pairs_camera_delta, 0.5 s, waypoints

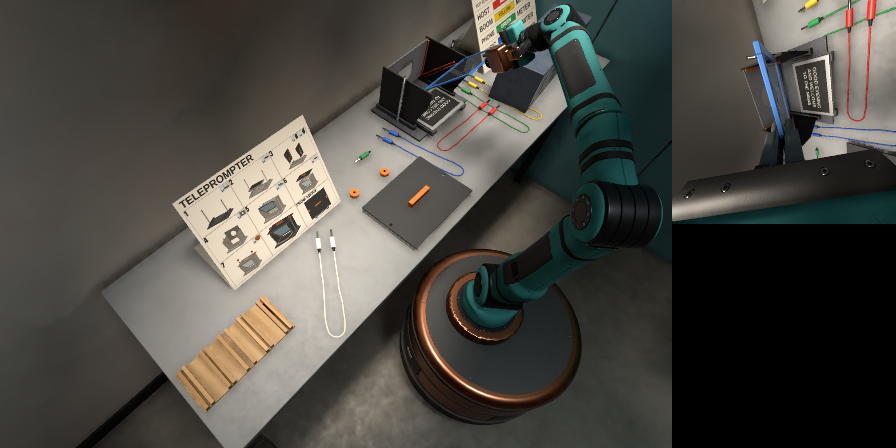R 454 -499 1230, -51 -3 86, 51 80 33, 5. Base. Camera 1058, 0 -54 -84

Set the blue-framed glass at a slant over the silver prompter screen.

position x=-66 y=-1 z=+112 rotation rx=-0.3 ry=-0.2 rz=-0.4 grip=-5 | base forward=+0 left=+0 turn_left=+0.0
